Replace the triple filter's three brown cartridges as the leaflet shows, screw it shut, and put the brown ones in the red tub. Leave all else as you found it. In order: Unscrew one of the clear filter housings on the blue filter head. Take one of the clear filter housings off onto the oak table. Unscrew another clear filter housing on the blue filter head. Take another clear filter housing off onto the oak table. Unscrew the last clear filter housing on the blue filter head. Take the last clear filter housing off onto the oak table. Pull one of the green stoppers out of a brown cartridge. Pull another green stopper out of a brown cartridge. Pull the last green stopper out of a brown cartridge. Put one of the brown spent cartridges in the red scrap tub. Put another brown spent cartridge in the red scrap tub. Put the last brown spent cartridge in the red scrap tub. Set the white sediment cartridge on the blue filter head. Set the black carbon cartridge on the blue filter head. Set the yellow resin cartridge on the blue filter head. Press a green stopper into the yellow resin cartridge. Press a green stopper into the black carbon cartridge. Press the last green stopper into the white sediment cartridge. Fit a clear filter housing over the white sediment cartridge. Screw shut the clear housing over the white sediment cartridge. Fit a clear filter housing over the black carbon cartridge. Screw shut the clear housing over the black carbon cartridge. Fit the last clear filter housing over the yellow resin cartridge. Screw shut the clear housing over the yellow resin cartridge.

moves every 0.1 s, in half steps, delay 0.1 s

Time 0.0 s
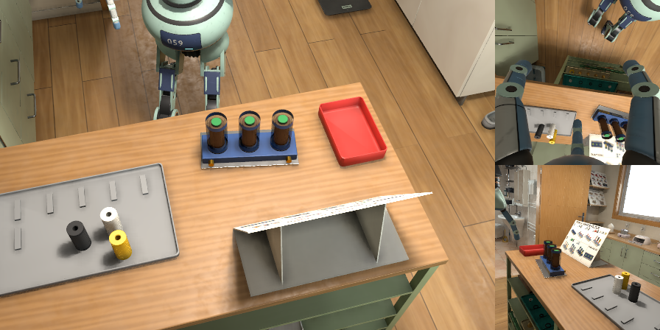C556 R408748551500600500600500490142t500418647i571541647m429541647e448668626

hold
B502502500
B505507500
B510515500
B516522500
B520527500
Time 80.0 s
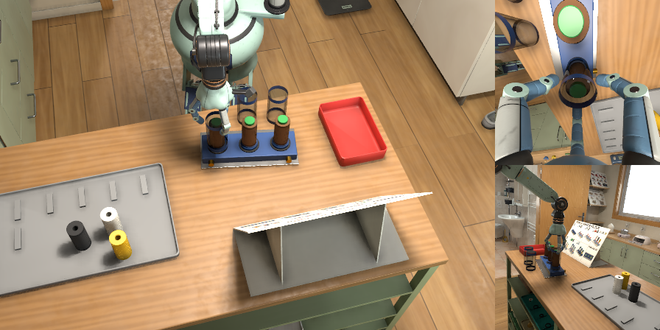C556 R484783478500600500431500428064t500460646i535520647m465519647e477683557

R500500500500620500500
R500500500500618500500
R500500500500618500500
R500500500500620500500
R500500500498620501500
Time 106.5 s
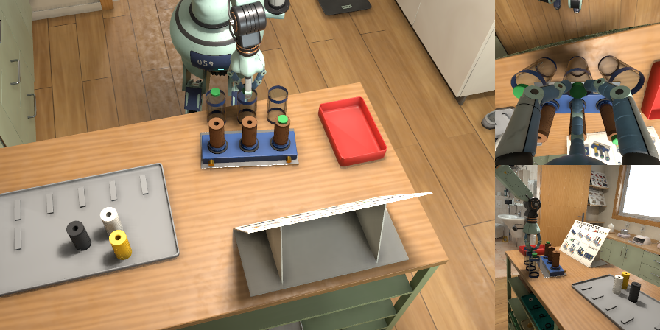C556 R505786511500600500589500455026t500480647i519510647m481511647e480673577

hold
Rt500496500i503502500m498501500
hold
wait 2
R500498500
R502486499
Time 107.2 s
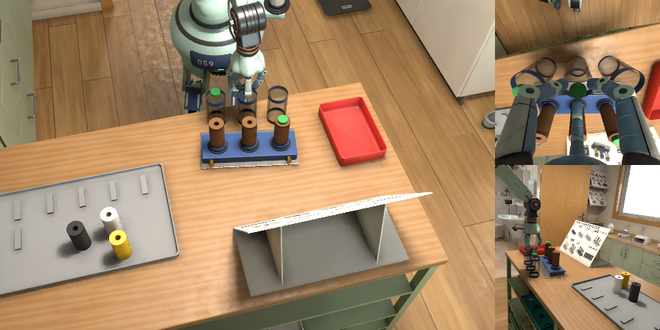C556 R505786511500600500589500455035t500475647i522513647m478512647e480673577

R503468497
R515460482
R535462459
R552470436
R565480423
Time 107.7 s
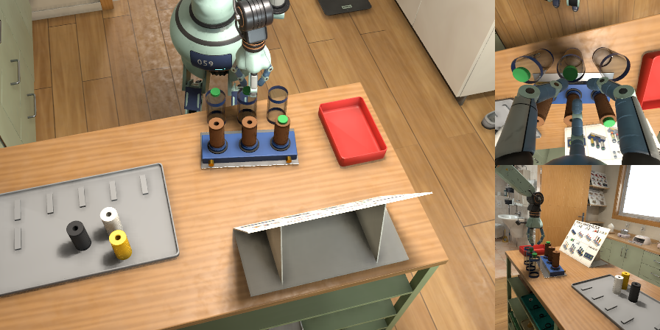C556 R511777503500600500589500455035t500475647i522513647m478512647e482674574

R570488419
R570494419
R558502429
R543510447
R525512468
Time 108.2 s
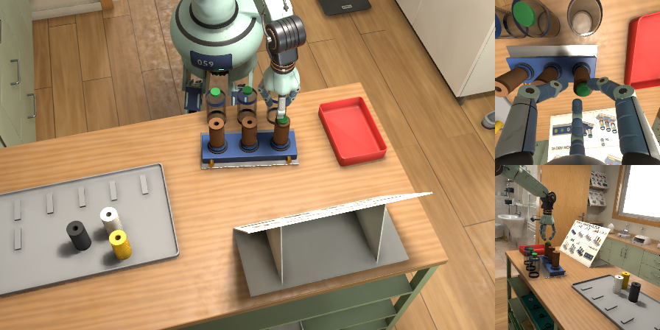C556 R528776483500600501589501455035t500475647i522513647m478512647e492685557

R511506488
hold
hold
hold
R497506499t500501500i499500500m501500500
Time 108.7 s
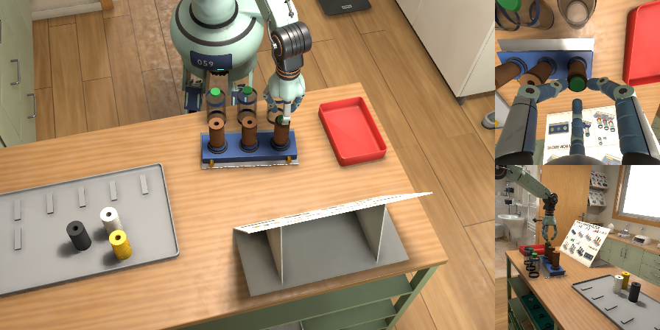C556 R529777482500600500589500455035t500475647i522513647m478512647e493686556

R497512499
R498518501
R499520503
R500518500
R500514500
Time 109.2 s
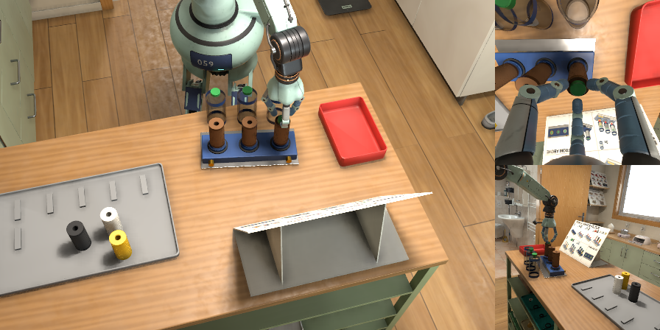C556 R529781482500600500589500455033t500476647i521513647m479512647e493687555

hold
hold
hold
Rt500506500i495497500m505498500
hold
Rt500506500m505497500
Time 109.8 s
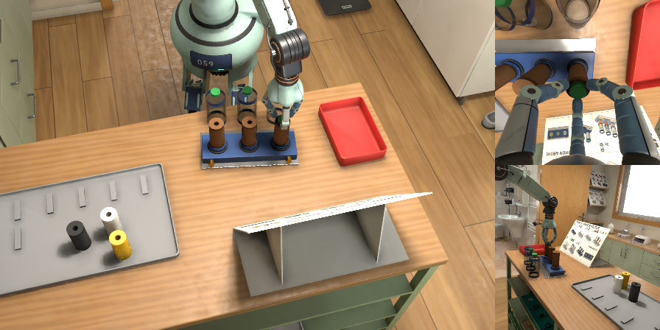C556 R529782482500600500589500455027t500480647i519511647m481511647e493687554

Rt500501499i498499499m502499499
Rt500502499i496498498m504498498
hold
hold
Rt500502499
hold
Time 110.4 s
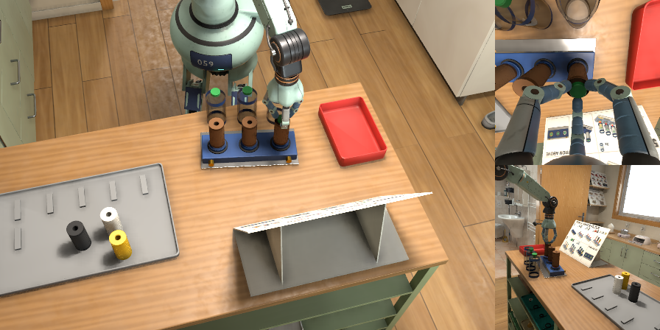C556 R529782482500600500589500455026t500481647i519511647m481511647e493687554

hold
hold
hold
R500498500
R500496500
R500492500
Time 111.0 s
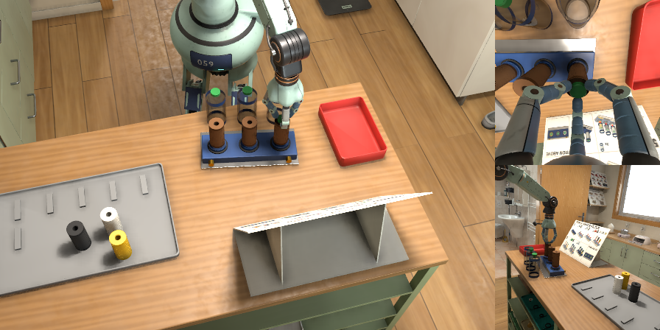C556 R529782482500600500589500455025t500481646i518511647m481511647e493687554

R500488500
R500486500
R500486500
R500488500
hold
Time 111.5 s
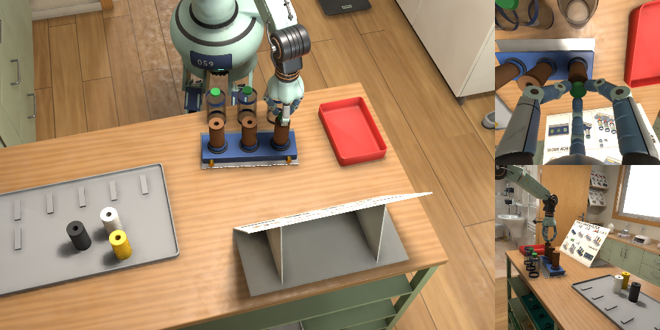C556 R529779482500600500589500455025t500481646i518511647m482511647e493686555

hold
hold
R499486517
R496474539
R495482572
R493504597
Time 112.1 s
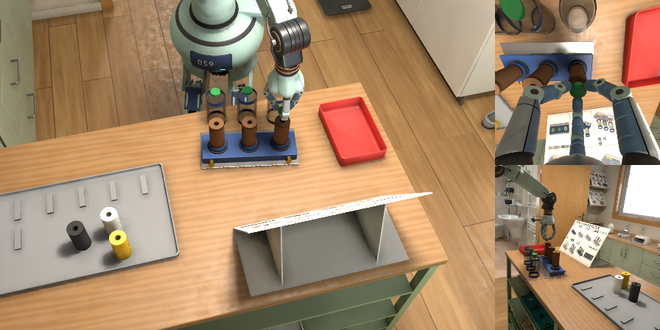C556 R528775488500600500589500455025t500481646i518511647m482511647e491681562

R493522604
R493532597500500500500t500502499i498497499m502498499
R495538572
R498538543
R499532517
